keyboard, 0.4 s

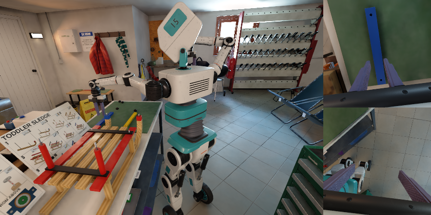R 225 236 1319, 0 100 0, 81 0 59, 128. L -526 519 1099, 0 100 0, 99 0 -17, 38. Base. Camera 602, -2 40 92, 100 4 0

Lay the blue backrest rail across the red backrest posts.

L> d2 f35 s1
